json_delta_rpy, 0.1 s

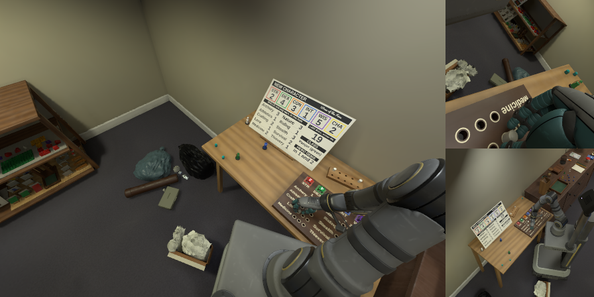R 310 -52 787, -3 -1 -100, 17 98 -2, 14, tips 13 25 105, 20 53 106, 5 52 106. Base. Camera 10 181 1483, 58 19 -80, 31 -95 0

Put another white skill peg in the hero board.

{"arm": {"grip": 0.25, "thumb": {"thumb_x": -0.1, "thumb_y": 0.9, "thumb_z": 0.0}}}
